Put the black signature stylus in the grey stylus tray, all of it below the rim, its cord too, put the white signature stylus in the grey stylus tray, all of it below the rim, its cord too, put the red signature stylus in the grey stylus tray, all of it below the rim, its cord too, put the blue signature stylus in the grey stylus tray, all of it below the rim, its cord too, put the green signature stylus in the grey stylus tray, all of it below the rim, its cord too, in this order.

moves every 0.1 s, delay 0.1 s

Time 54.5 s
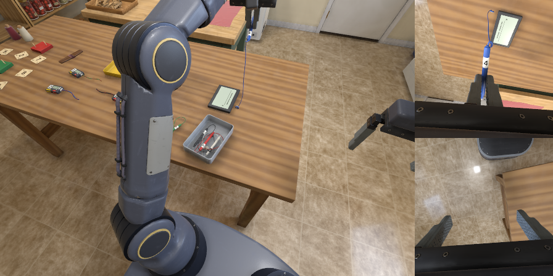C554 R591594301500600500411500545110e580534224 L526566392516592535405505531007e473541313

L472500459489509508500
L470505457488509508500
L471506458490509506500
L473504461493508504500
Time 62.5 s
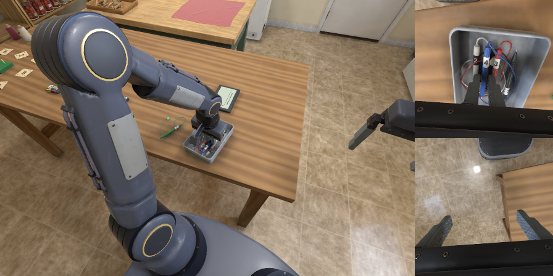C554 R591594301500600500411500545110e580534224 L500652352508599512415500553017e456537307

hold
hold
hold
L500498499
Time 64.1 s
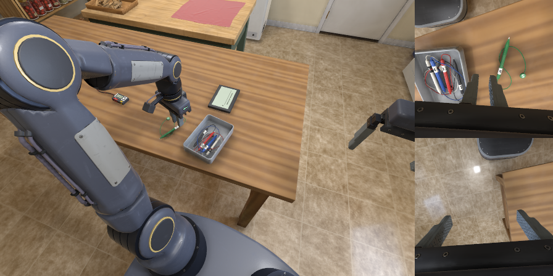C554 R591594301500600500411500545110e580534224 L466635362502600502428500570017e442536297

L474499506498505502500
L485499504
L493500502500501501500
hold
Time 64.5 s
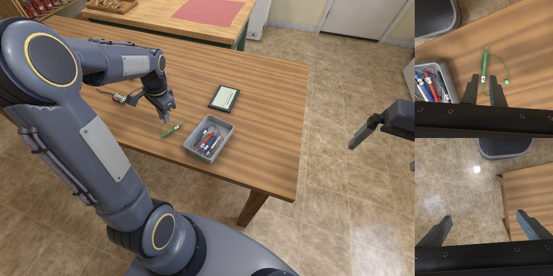C554 R591594301500600500411500545110e580534224 L458635364500600500432500573017e441536298

hold
L500499499
L500500499500500500511
L502509501
L504519503
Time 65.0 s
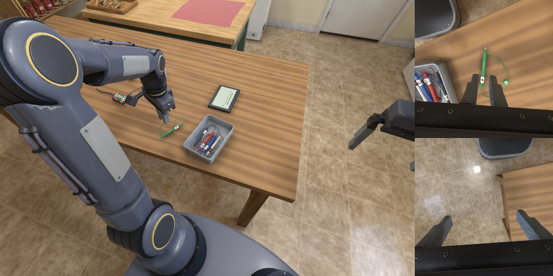C554 R591594301500600500411500545110e580534224 L458637364500600500432500573017e442537300

L507529506
L509535508
L507532506
L504525503
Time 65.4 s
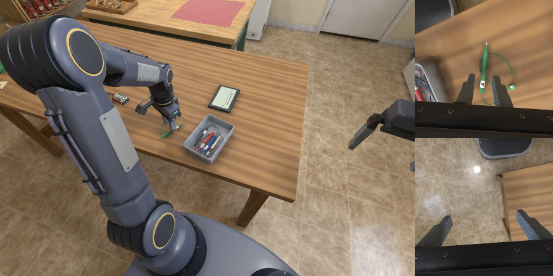C554 R591594301500600500411500545110e580534224 L461651367500600499432500573028e446540310

L501516500
L500509500
hold
L500500499
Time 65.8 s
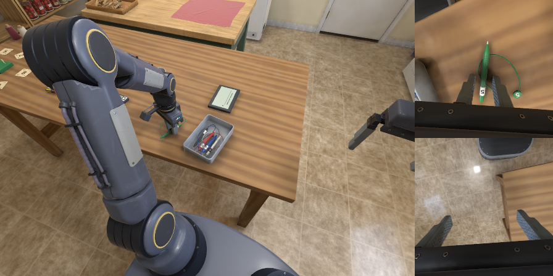C554 R591594301500600500411500545110e580534224 L462656368500600500432500573028e447542314

hold
hold
L500499499500500500472
hold
hold
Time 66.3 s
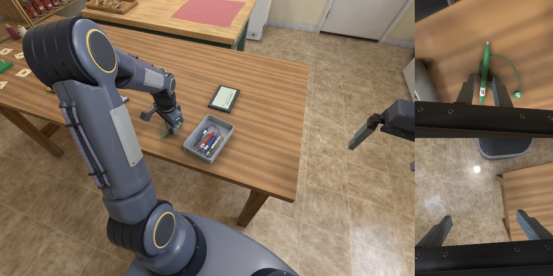C554 R591594301500600500411500545110e580534224 L462656368500600500432500573027e447542314

hold
hold
hold
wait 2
L500492500
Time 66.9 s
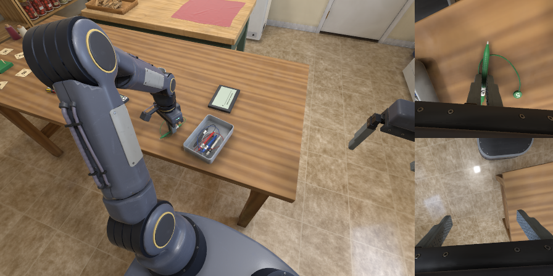C554 R591594301500600500411500545110e580534224 L462656368500600500432500573007e447542314

L499482500
L497468500
L494456500500499500500
L491449500500498500500
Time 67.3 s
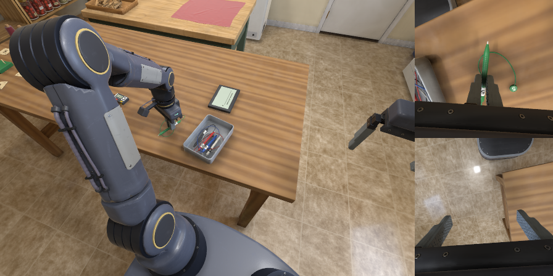C554 R591594301500600500411500545110e580534224 L461646368500600500432500573007e445538306

L489447500500498500500
L488446501500498500500
L488447501500497500500
L488445501500496500500
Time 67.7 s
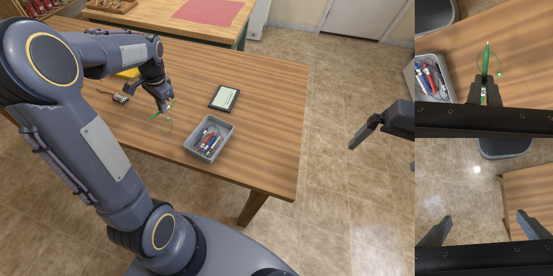C554 R591594301500600500411500545110e580534224 L456622369500600501429500571007e440536295

L488446500499496501500
L489445500499496501500
L491447500500497500500
L495446499500497500500
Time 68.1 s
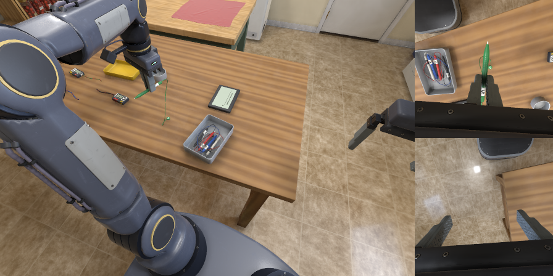C554 R591594301500600500411500545110e580534224 L451598369500600500425500566007e439535291

L501447497500496500500
L511450494500496500500
L520458491500496500500
L529467487500496500500
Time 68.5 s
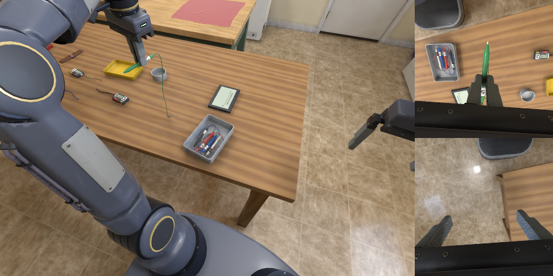C554 R591594301500600500411500545110e580534224 L453576367500600501422500562007e440535292

L537477483499497500500
L545487480499497500500
L548495479500496500500
L548499479500496500500
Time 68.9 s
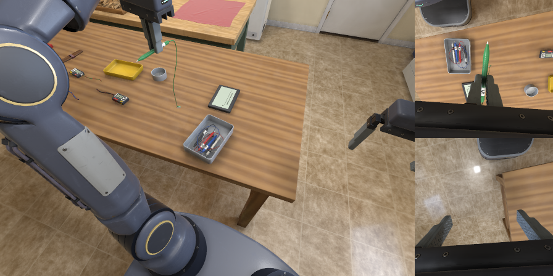C554 R591594301500600500411500545110e580534224 L470567360500600500418500558007e441534292

L545500480500497500500
L538500483500498499500
L533499485500498499500
L526499488
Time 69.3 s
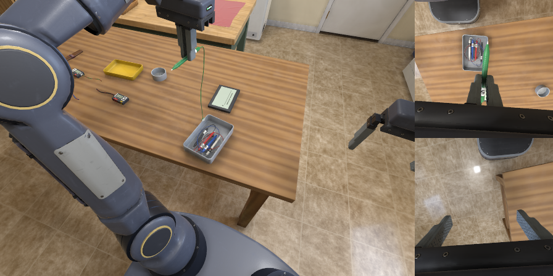C554 R591594301500600500411500545110e580534224 L489567352500600501416499554007e444534293

L520500490
L513500493
L507499496
L503499498
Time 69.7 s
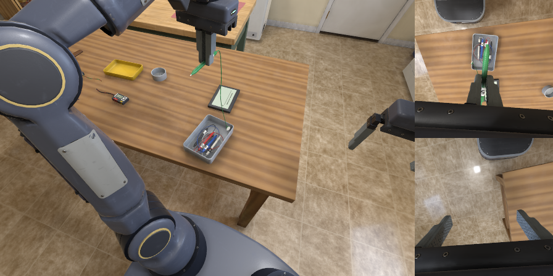C554 R591594301500600500411500545110e580534224 L497567349500600500415499553007e446534294

hold
hold
hold
hold
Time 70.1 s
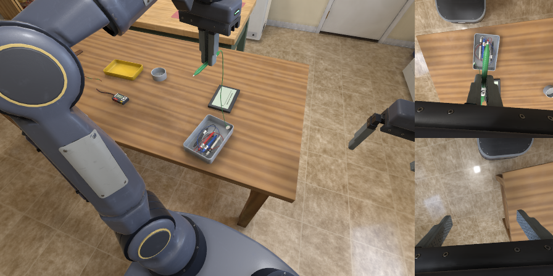C554 R591594301500600500411500545110e580534224 L497567349500600500415500553007e447534294

hold
hold
hold
hold
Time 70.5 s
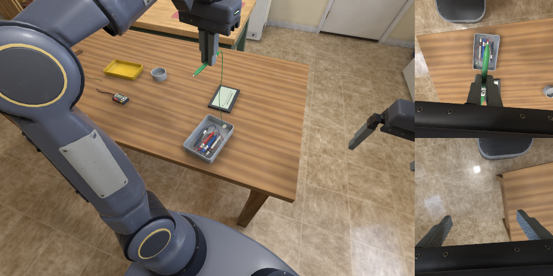C554 R591594301500600500411500545110e580534224 L497567349500600500415500553007e447534294

hold
hold
hold
hold
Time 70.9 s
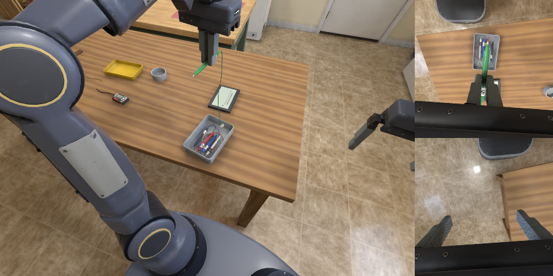C554 R591594301500600500411500545110e580534224 L497567349500600500415500553007e447534294

hold
hold
hold
hold
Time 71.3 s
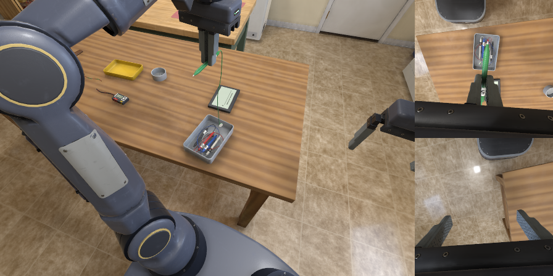C554 R591594301500600500411500545110e580534224 L497567349500600500415500553007e447534294

hold
hold
hold
hold
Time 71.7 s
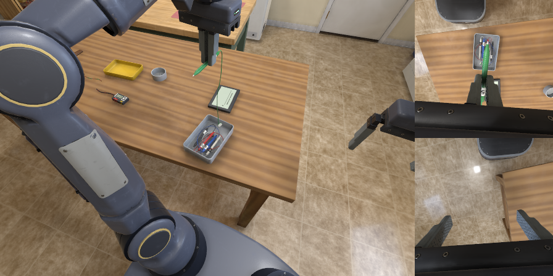C554 R591594301500600500411500545110e580534224 L497567349500600500415500553007e447534294

hold
hold
hold
hold
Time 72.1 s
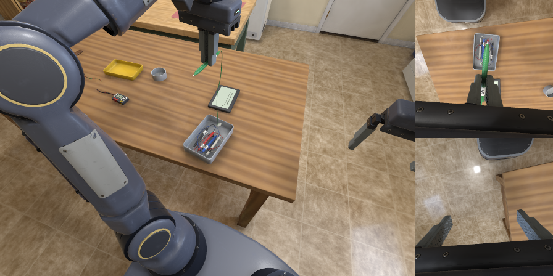C554 R591594301500600500411500545110e580534224 L497567349500600500415500553007e447534294

hold
hold
hold
hold
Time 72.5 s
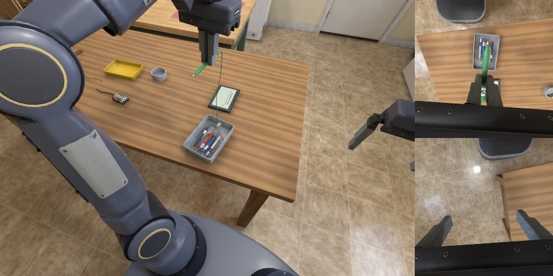C554 R591594301500600500411500545110e580534224 L497567349500600500415500553007e447534294

hold
hold
hold
hold
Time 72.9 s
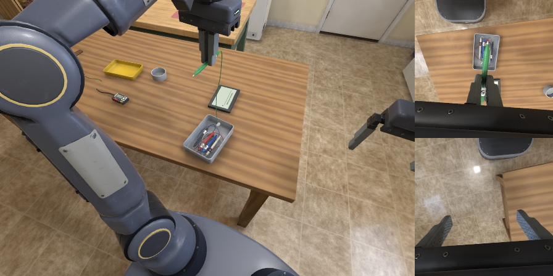C554 R591594301500600500411500545110e580534224 L497567349500600500415500553007e447534294

hold
hold
L500508499
L499518498
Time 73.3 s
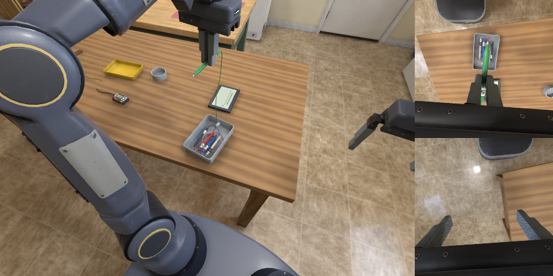C554 R591594301500600500411500545110e580534224 L497568349500600500415500553007e446534294

L497527495
L496534490
L492535479
L487533468
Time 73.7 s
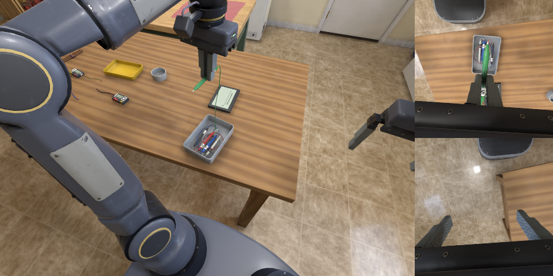C554 R591594301500600500411500545110e580534224 L496581346500600500415499553007e440534289

L483530463
L481529463
L482532467
L484536472
